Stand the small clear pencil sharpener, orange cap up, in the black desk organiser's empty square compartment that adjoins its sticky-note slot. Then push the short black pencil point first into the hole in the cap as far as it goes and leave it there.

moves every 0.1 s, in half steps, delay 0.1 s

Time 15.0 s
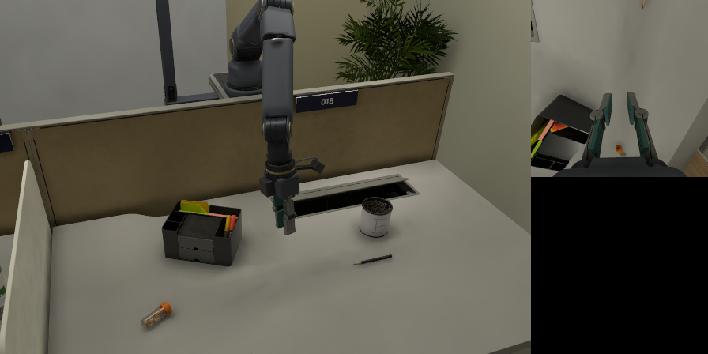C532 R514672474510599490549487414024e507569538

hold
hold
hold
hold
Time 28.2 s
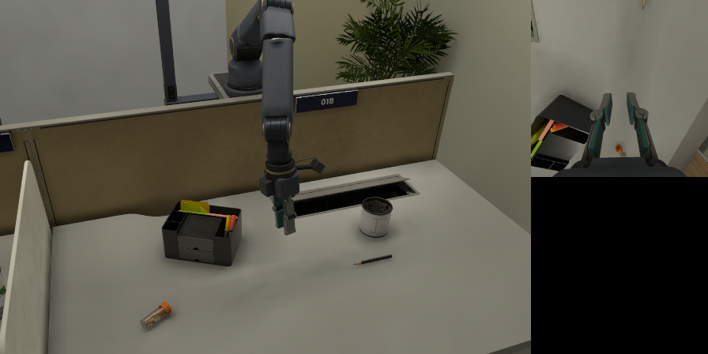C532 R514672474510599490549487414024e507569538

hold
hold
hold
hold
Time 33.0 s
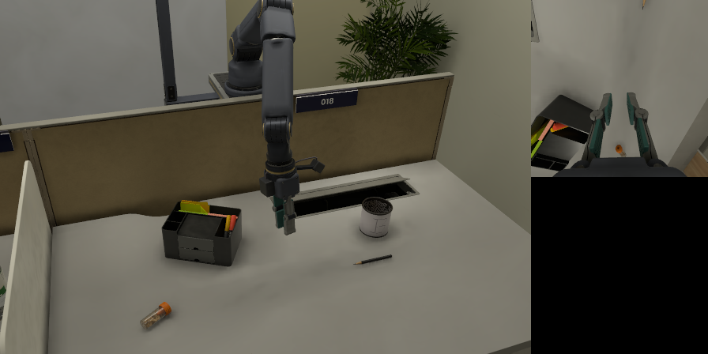C532 R514672474510599490549487414024e507569538

hold
hold
hold
hold
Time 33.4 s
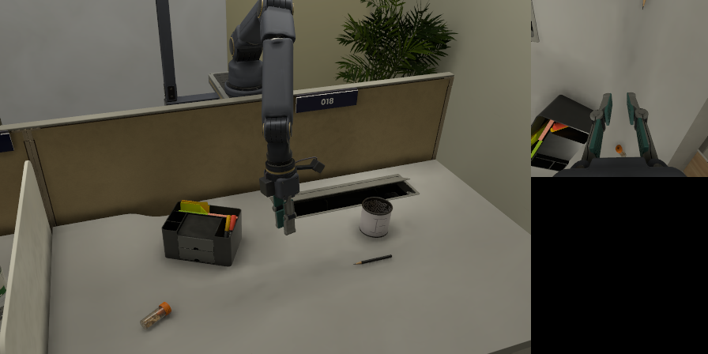C532 R514672474510599490549487414024e507569538

hold
hold
hold
hold
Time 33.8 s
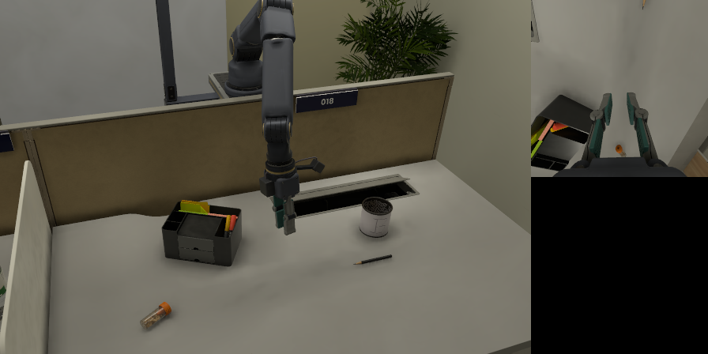C532 R514672474510599490549487414024e507569538

hold
hold
hold
hold
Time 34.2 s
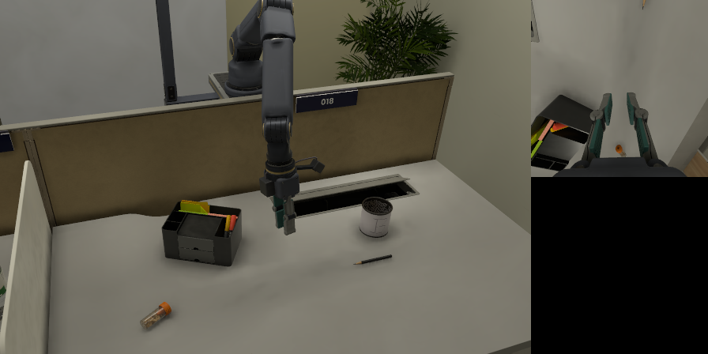C532 R514672474510599490549487414024e507569538

hold
hold
hold
hold
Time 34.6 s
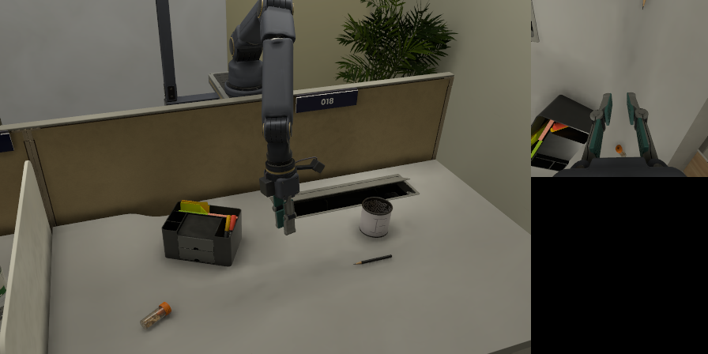C532 R514672474510599490549487414024e507569538

hold
hold
hold
hold
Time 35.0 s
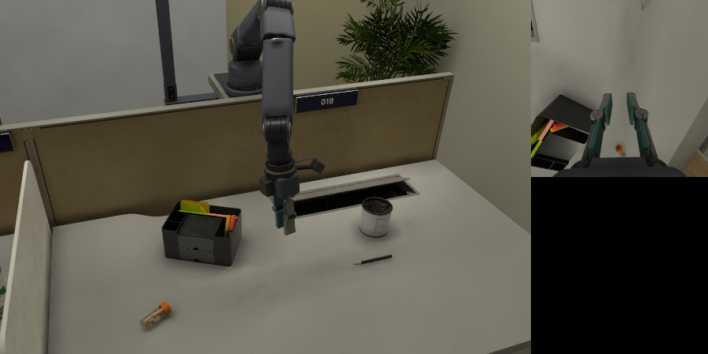C532 R514672474510599490549487414024e507569538

hold
hold
hold
hold
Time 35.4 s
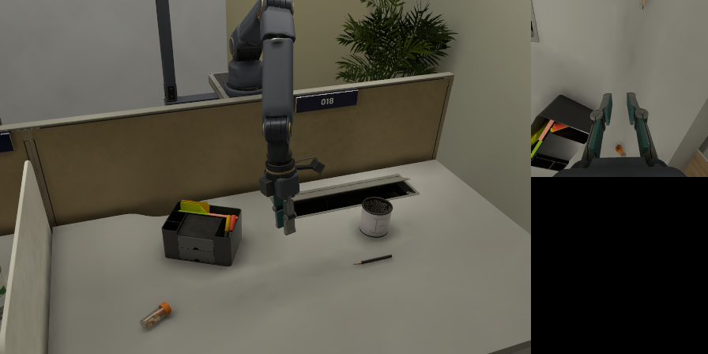C532 R514672474510599490549487414024e507569538

hold
hold
hold
hold
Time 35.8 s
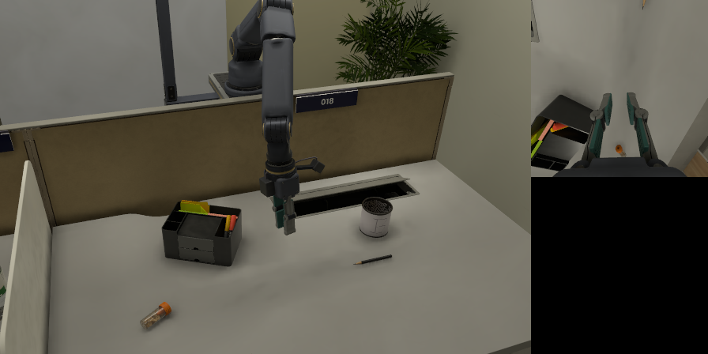C532 R514672474510599490549487414024e507569538

hold
hold
hold
hold
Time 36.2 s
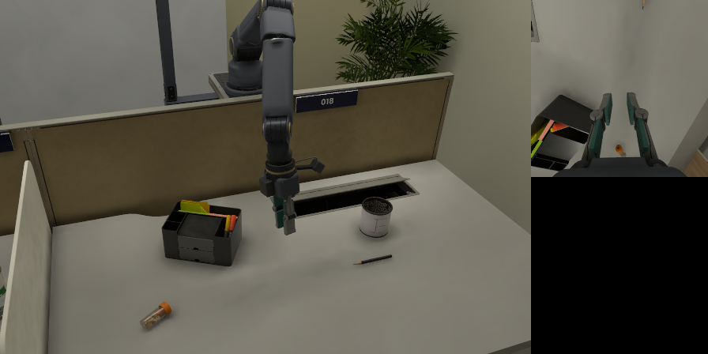C532 R514672474510599490549487414024e507569538

hold
hold
hold
hold
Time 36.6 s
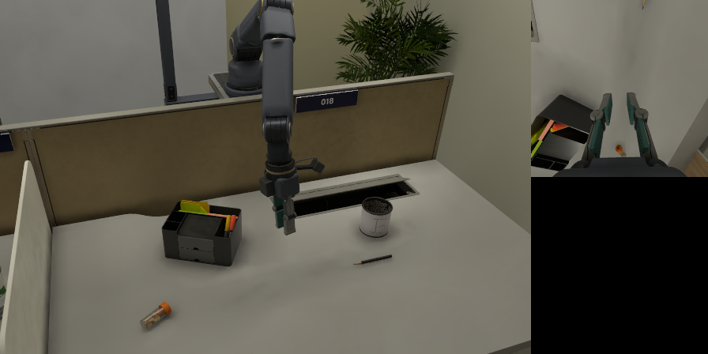C532 R514672474510599490549487414024e507569538

hold
hold
hold
hold
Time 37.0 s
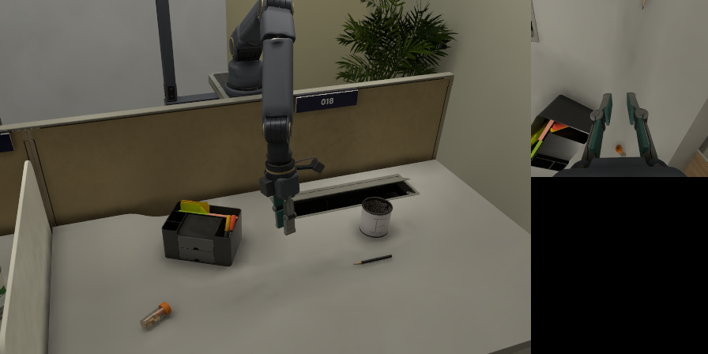C532 R514672474510599490549487414024e507569538

hold
hold
hold
hold
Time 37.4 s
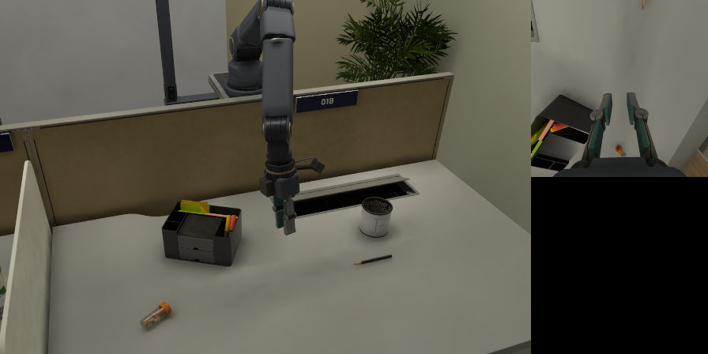C532 R514672474510599490549487414024e507569538

hold
hold
hold
hold
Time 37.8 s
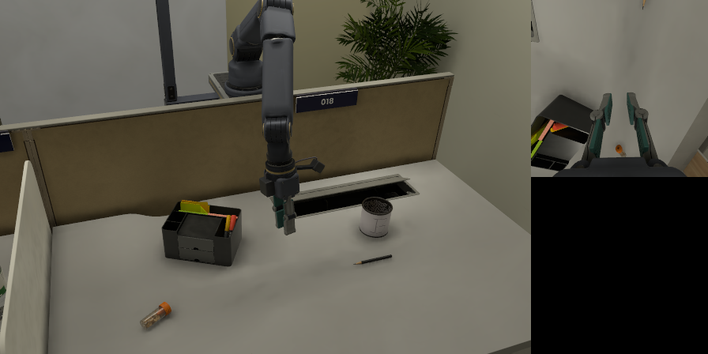C532 R514672474510599490549487414024e507569538

hold
hold
hold
hold
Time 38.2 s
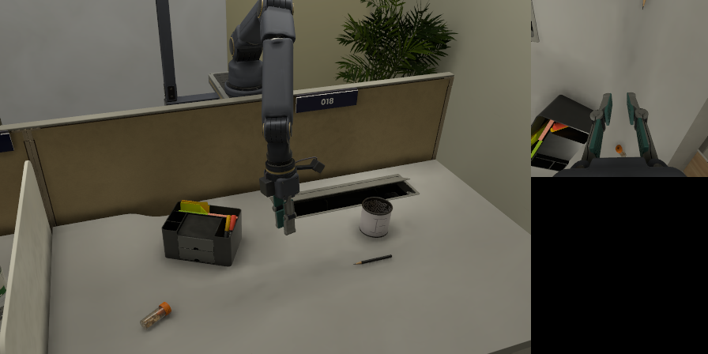C532 R514672474510599490549487414024e507569538

hold
hold
hold
hold
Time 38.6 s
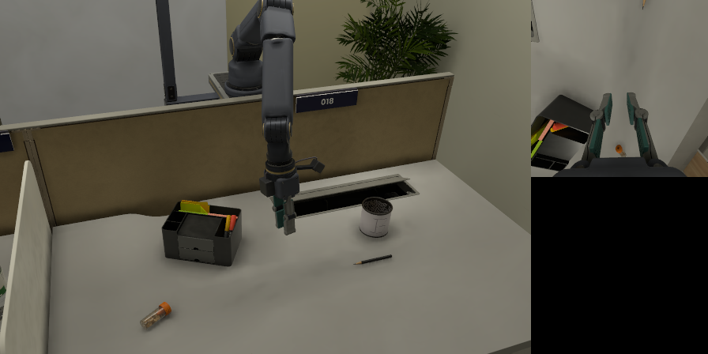C532 R514672474510599490549487414024e507569538

hold
hold
hold
hold
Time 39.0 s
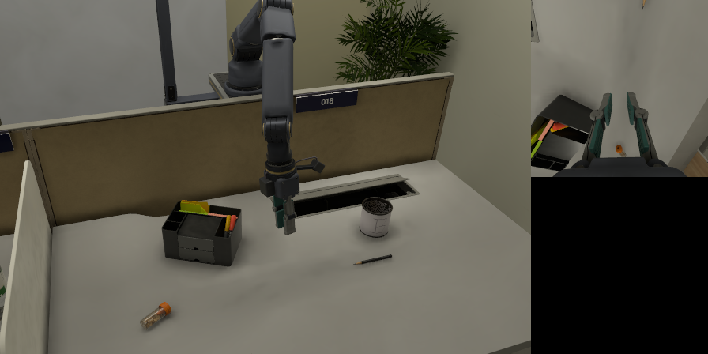C532 R514672474510599490549487414024e507569538

hold
hold
hold
hold
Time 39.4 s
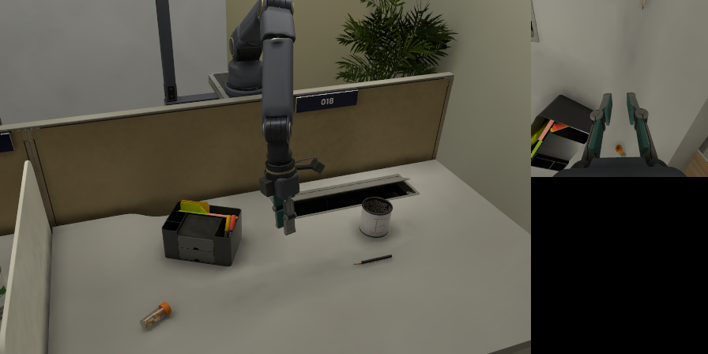C532 R514672474510599490549487414024e507569538

hold
hold
hold
hold
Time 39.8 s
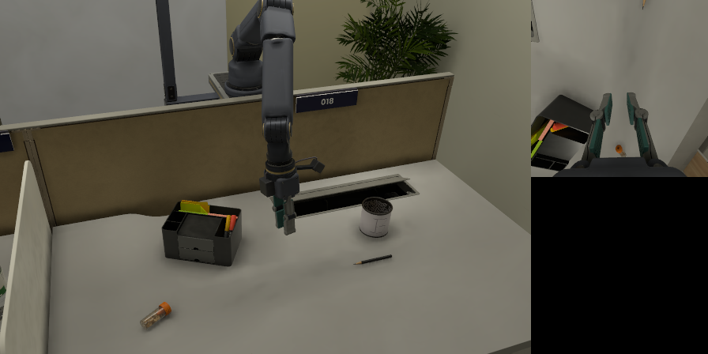C532 R514672474510599490549487414024e507569538

hold
hold
hold
hold
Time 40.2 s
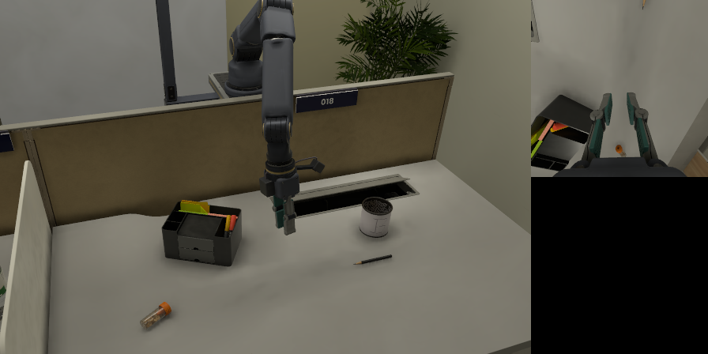C532 R514672474510599490549487414024e507569538

R497492497497498505522
R489486494494494511500
R467486483490492516500
R443490471489490522500
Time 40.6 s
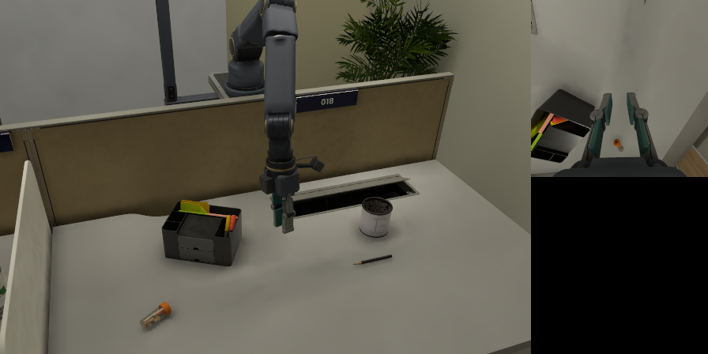C532 R510670472503599486553487416024e509567539

R423502461489488522500
R412514454489488520500
R408522451489490520500
R412524452488492518500
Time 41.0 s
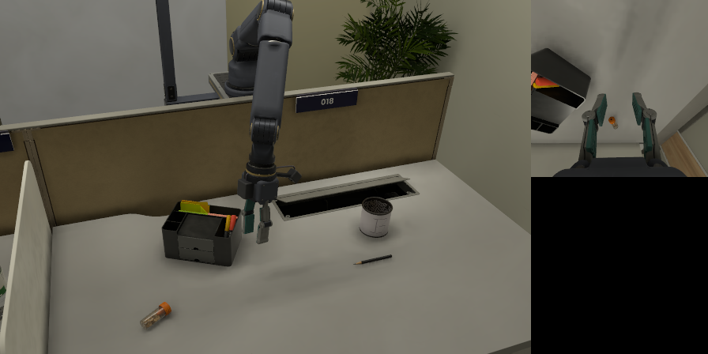C532 R490672461488597477562490423046e506573535

R412528452488492518500
R410530452490492518500
R414534455490492518500
R416536455490492518500
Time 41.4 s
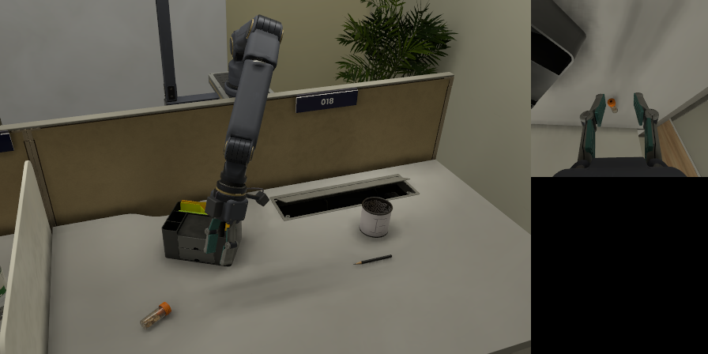C532 R473678452478593470567492426046e499583529

R416538453490490518500
R422538456487490520500
R438534466487490520500
R458528475490490518500
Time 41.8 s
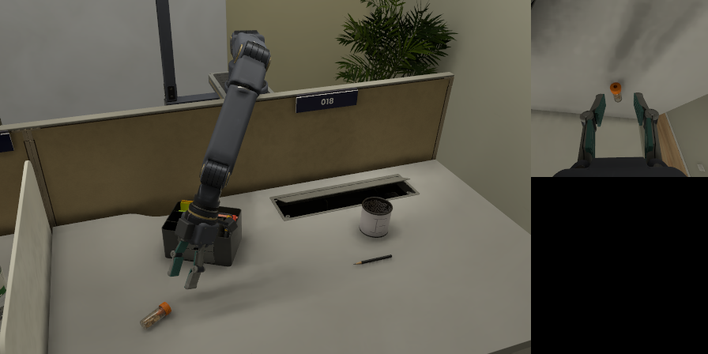C532 R456686443468586461573497432046e494597525

R477518485491494514500
R492510492494496509500
R497504497
R500502500
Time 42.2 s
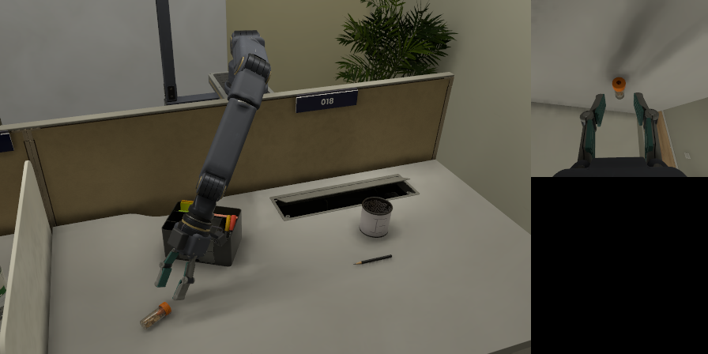C532 R453689441463582457576500435046e494601525

hold
hold
hold
hold
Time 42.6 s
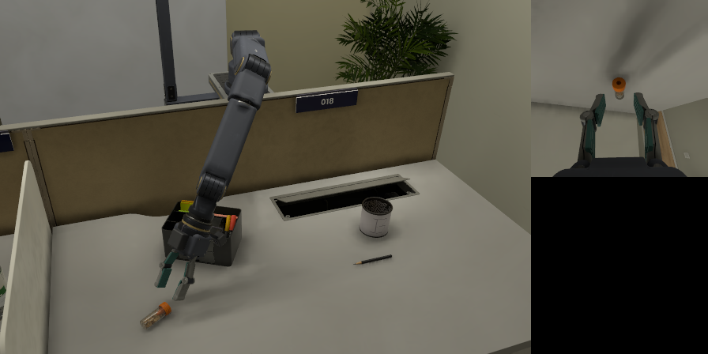C532 R453689441463582457576500435046e495601525

hold
hold
hold
hold
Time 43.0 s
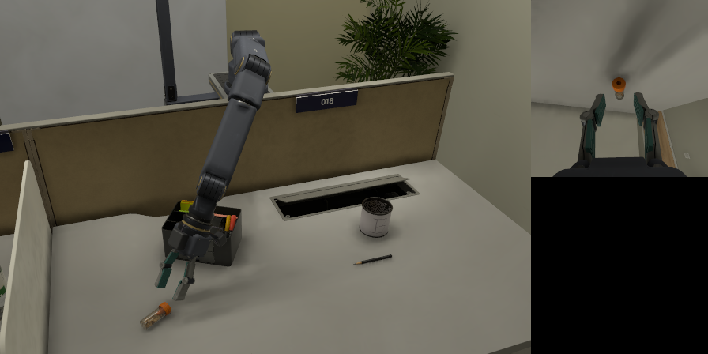C532 R453689441463582457576500435046e495601525

hold
hold
hold
hold
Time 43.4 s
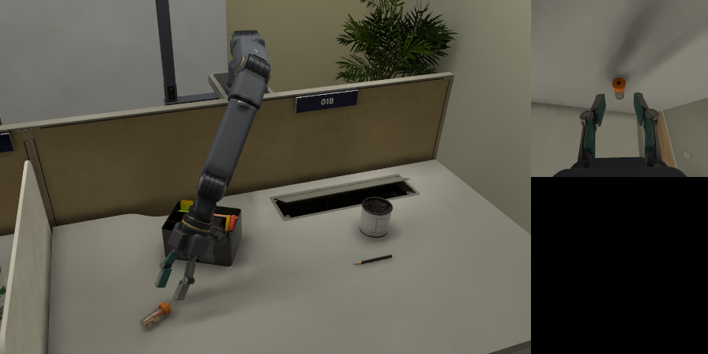C532 R453689441463582457576500435046e495601525

hold
hold
hold
hold
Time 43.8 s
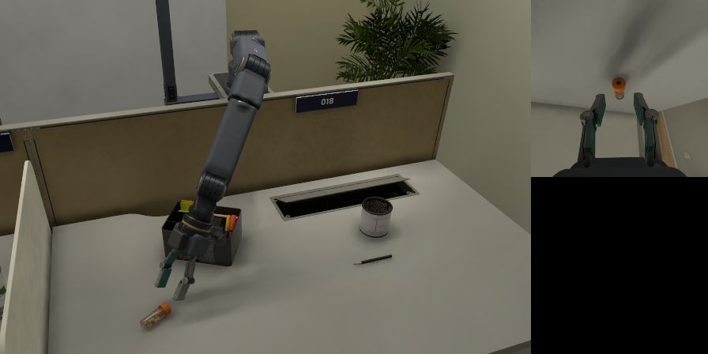C532 R453689441463582457576500435046e495601525

hold
hold
hold
R495516495
